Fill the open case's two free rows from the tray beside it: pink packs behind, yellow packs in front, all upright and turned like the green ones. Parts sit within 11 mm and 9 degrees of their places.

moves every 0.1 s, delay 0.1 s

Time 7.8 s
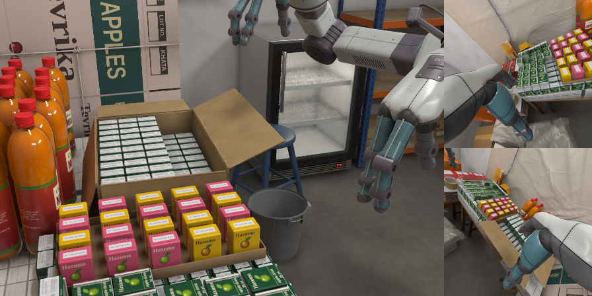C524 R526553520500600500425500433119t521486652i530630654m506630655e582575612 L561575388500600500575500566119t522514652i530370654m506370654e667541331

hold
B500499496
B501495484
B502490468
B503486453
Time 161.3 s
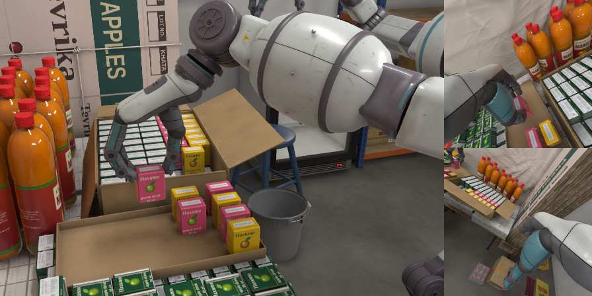C524 R545553609500600500404500473119t521486652i530630654m506630655e636575668 L470589429493600499595507530042t521477653i533414654m509415654e590557370

L505498549498501505500e488498515
L505500549498502505500e487496517
L506500549498502505500e488496517
L506498549499501506500e486498520
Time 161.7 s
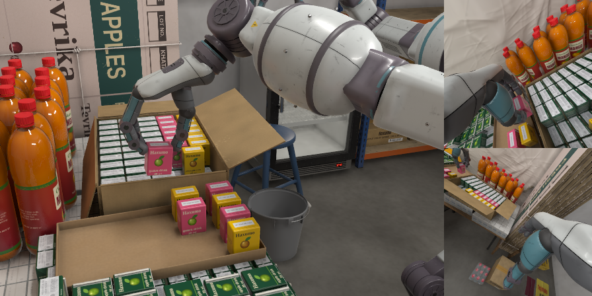C524 R544553609500600500404500473119t521486652i530630654m506630655e635576668 L472588449485599496595516528042t521477653i533414654m509415654e585555378

L507501549499501505500e485499522
L506502548499501505500e485499523
L504501545499501505500e486499523
L504502541498501505500e487498523
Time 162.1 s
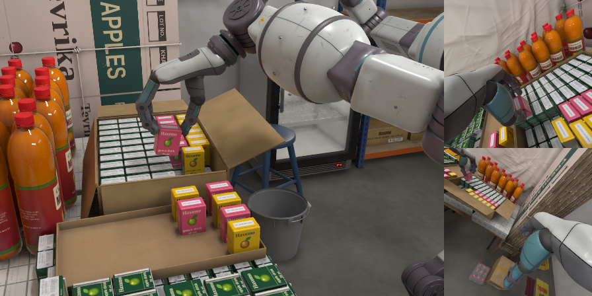C524 R545553609500600500404500473119t521486652i530630654m506630655e635576668 L474588468478597495594523526042t521477653i533414654m509415654e580555385

L504503533499501504500
L504505523499501502500
L502504510
L500502503500500501500
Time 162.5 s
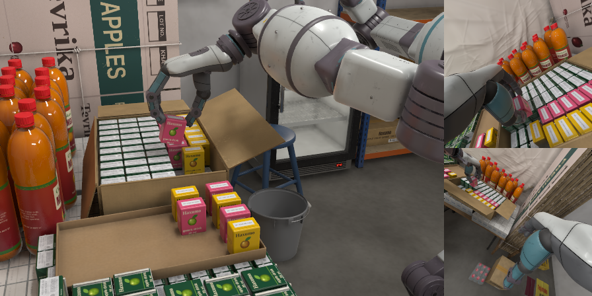C524 R545553609500600500404500473119t521486652i530630654m506630655e635576668 L476589483472596493593529524042t521477653i533414654m509415654e575555394

hold
hold
L500509499500502499500
L500517500500503499500
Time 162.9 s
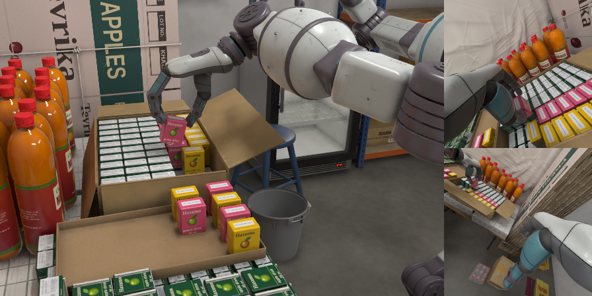C524 R545553609500600500404500473119t521486652i530630654m506630655e635576668 L476590483471596493592530524042t521477653i533414654m509415654e575557394

L503514500t499490499m500505499
L507505502e501499498
L512501503501500498500e502496497
L513500504501500495500
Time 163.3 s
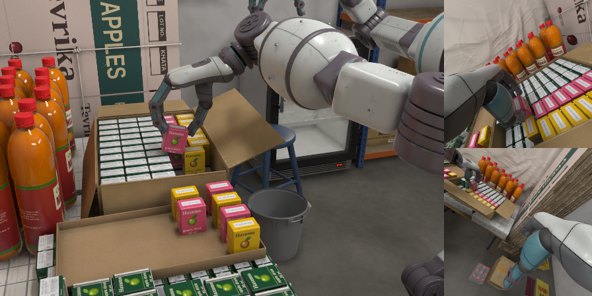C524 R544553609500600500404500473119t521486652i530630654m506630655e635576668 L477595483472596494593529522042t521477653i533414654m509415655e575558392

L502500501502500490500
L491504498504500485500
L488511497504500485500
L490516498504500488500
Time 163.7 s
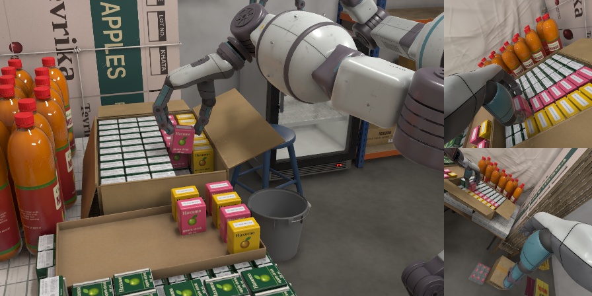C524 R545553609500600500404500473119t521486652i530630654m506630655e635576668 L479596484485599497596515523042t520477653i533414654m509414655e574558394

L494518501502500493500e496507507
L496515503e498505504
L499508502500500500500
L500503501
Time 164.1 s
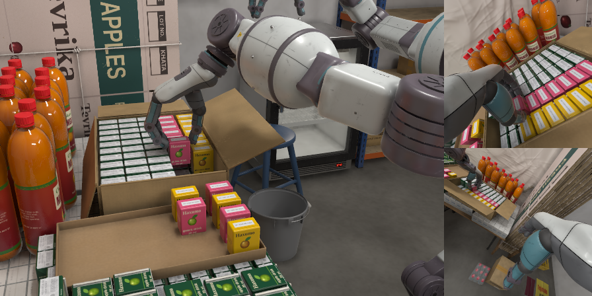C524 R545553609500600500404500473119t521486652i530630654m506630655e635576668 L476604484498600500597502523042t520477653i533414654m509414655e572562398

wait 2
L500500500t500495499i500502500m500503499
Lt501500500i500501500m500501500
Lt500501500i500499500m500499500
hold
Lt499500500i500498500m500499500
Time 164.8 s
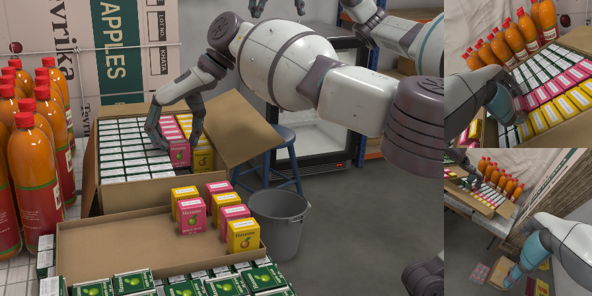C524 R545553609500600500404500473119t521486652i530630654m506630655e635576668 L476604484497600501597502523044t521479653i533413654m509414655e572562398

Lt500501500m500499500
Lt500503500i500495500m500494500
Lt501501500i500495500m500493499
Lt501499500
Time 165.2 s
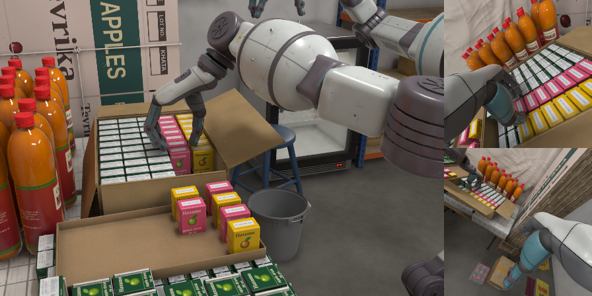C524 R545553609500600500404500473119t521486652i530630654m506630655e635576668 L476604484497600501597502523048t520479653i533411654m509411655e572562398

hold
Li500499500
hold
L500496500
L500490500
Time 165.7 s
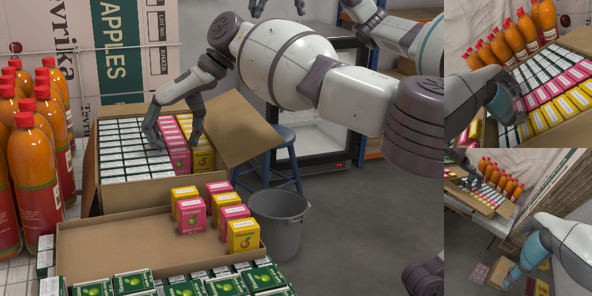C524 R545553609500600500404500473119t521486652i530630654m506630655e635576668 L476604484497600501597502523052t521479653i533407654m509406654e572562398

L501486495
L503485485500499500500
L506488473500498500500e510493481
L508493462500498500500e516495471
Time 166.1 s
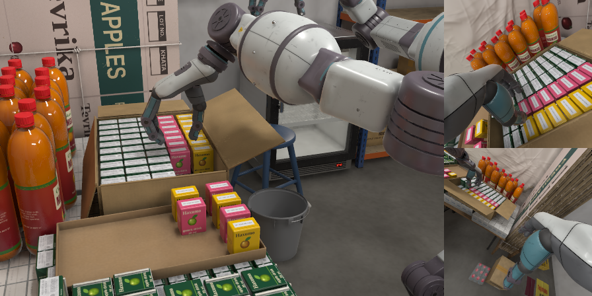C524 R545553609500600500404500473119t521486652i530630654m506630655e635576668 L477598480497600500597503524052t521479653i533406654m509406654e575559393

L508497456500498500500e518500468
L509500455500498499500e520503467
L509501456500498499500e521502468
L509500455499498500500e521502470
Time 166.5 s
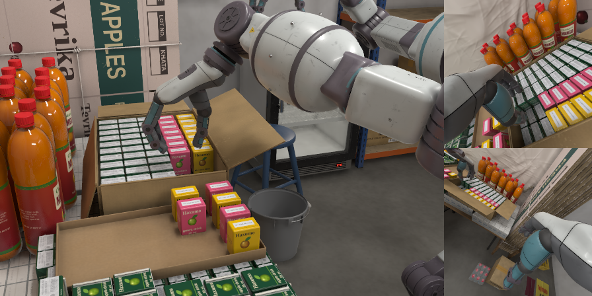C524 R545553609500600500404500473119t521486652i530630654m506630655e635576668 L480597464497600500596503526052t521479653i533406654m509406654e581559383

L509501457499498500500e521503472
L508503459500498500500e520502475
L507506467500498499500
L505509477
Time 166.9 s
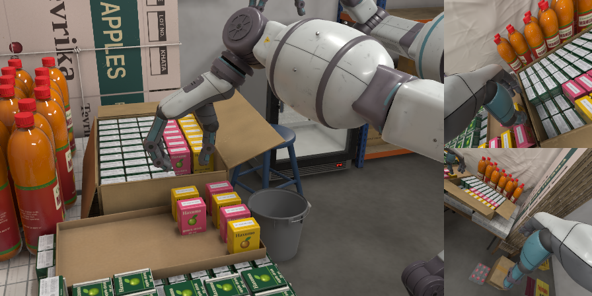C524 R545553609500600500404500473119t521486652i530630654m506630655e635576668 L484598443497600500595503530052t521479653i533406654m509406654e592561368

L502508488500499500500
L500505495
L500501499
hold
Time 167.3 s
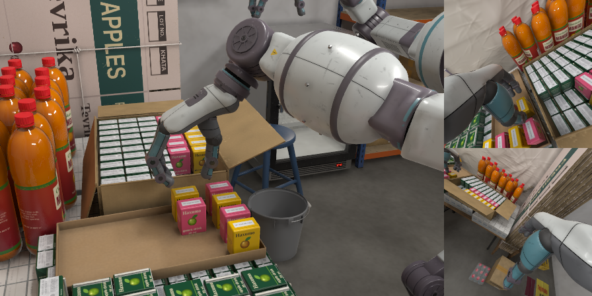C524 R545553609500600500404500473119t521486652i530630654m506630655e635576668 L485601439497600500595503531052t521479653i533406654m509406654e594562366

hold
L496508499
L492515498499500500500
L493517498
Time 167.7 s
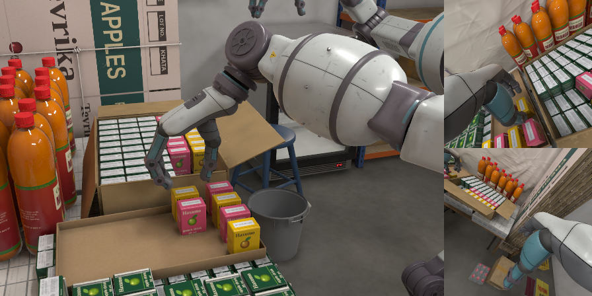C524 R545553609500600500404500473119t521486652i530630654m506630655e635575668 L484603438497600500595503531052t521479653i533406654m509406654e593563366

L497513499
L498509499
L497507499t500499500
L497504499
